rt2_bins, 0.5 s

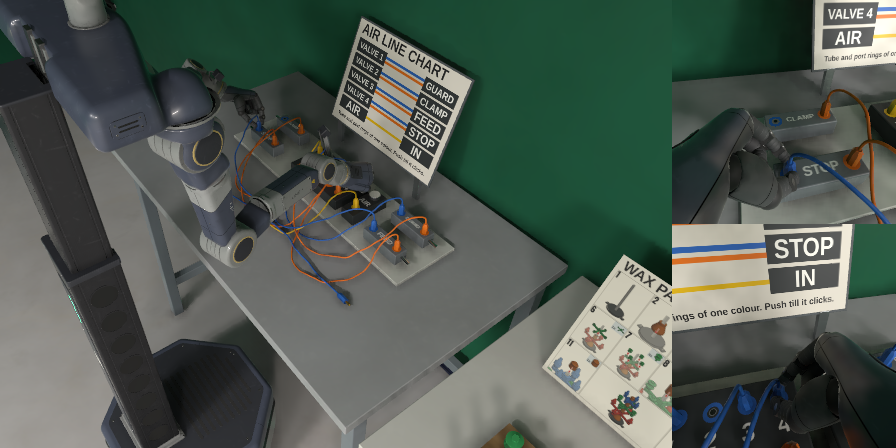R 593 -62 917, 31 50 -81, 87 -49 2, 2, tips 14 36 123, 16 60 125, 7 45 63, -10 43 55, -22 42 51. L 520 319 918, 8 -60 -79, -100 -8 -3, 2, tips 16 -35 123, 16 -60 125, 7 -45 63, -10 -43 56, -22 -42 50. Base. Camera -237 -1024 1980, 45 56 -70, 79 -61 1

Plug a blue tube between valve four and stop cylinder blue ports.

0 126 124 147 113 132 132 237 126 117 131 126 142 132 128 128 128 128 128 128 128 128 128 128 132 147 153 130 128 236 127 139 131 127 117 131 128 128 128 128 128 128 128 128 128 128 128 128
